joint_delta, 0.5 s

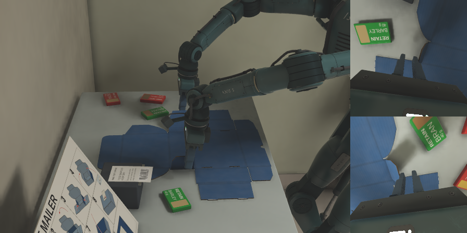R joints 91 19 -118 65 97 -61 45, 590 -145 62, 14 -2 -99, 1 -100 2, 19. L joints 94 29 -122 71 98 -56 41, 586 211 63, 16 -1 -99, 0 -100 1, 20. Torso joints 413. Base. Camera 651 1466 850, -2 -89 -45, -100 3 -1

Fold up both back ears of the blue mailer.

R460409526432504508524501 L468417515465509519549501 B500500500
